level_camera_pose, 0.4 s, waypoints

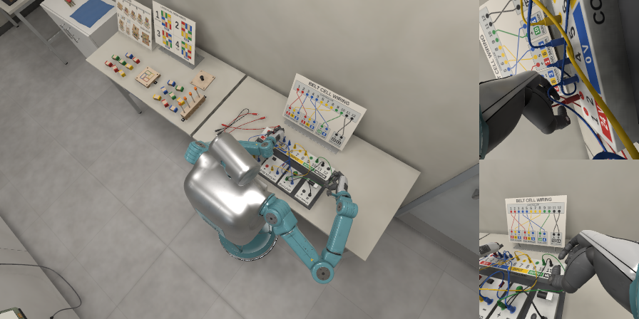R 264 1326 445, -51 70 50, 70 0 72, 9, tips 17 30 106, 18 64 108, 7 44 75. L 13 1465 816, -29 53 80, -94 0 -34, 8, tips 17 -31 107, 18 -64 108, 7 -44 74. Base. Camera 2387, -12 91 39, 99 13 0
R566831361449570550570500572009t500500500i500500500m500500500 L503866454471553580406500466008t500500500i500500500m500500500 B500500500

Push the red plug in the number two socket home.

L503867454471553580406500467001t500495500i501505500m500501500
